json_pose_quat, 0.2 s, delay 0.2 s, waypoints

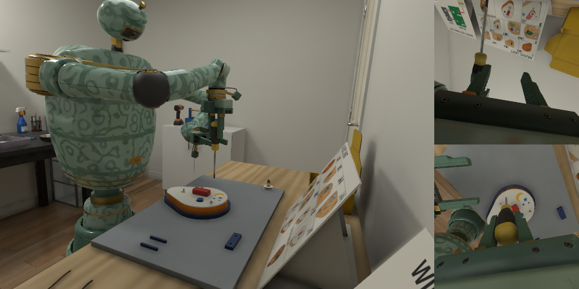R 434 86 1015, 2 1 -100, 94 -35 2, 29. L 406 170 969, 87 -49 -5, 49 87 0, 56. Base. Camera 795 -705 1150, -40 90 -19, 91 42 4
{"right": {"position": [0.434, 0.086, 1.015], "rotation": [0.004, 0.822, 0.570, 0.011], "gripper": 0.029}, "left": {"position": [0.406, 0.170, 0.969], "rotation": [0.666, 0.184, 0.702, -0.175], "gripper": 0.056}, "base": [0.000, 0.000, 0.000]}

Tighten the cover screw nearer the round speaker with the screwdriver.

{"right": {"position": [0.399, 0.068, 0.993], "rotation": [0.001, 0.789, 0.614, 0.003], "gripper": 0.019}, "left": {"position": [0.407, 0.171, 0.969], "rotation": [0.665, 0.181, 0.703, -0.175]}}
